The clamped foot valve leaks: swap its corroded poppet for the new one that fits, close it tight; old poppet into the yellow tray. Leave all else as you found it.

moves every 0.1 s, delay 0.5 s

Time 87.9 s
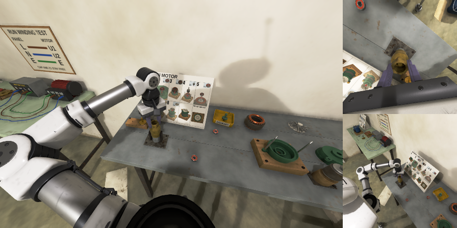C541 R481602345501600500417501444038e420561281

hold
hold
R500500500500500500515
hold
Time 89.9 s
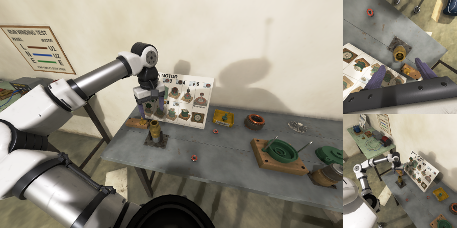C541 R481582345501600500417501444080e423548279

hold
hold
hold
hold
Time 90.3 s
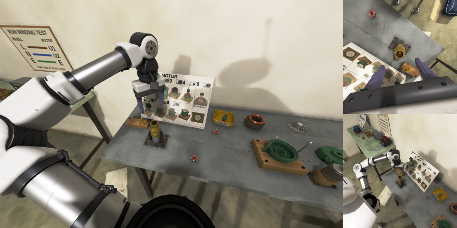C541 R481577345500600500417500444080e425545280

hold
hold
hold
hold
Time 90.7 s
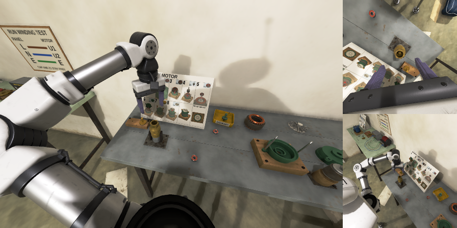C541 R481577345500600500417500444080e425545280

hold
hold
hold
hold
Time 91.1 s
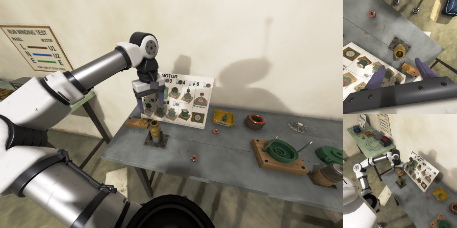C541 R481577345500600500417500444080e425545280

done
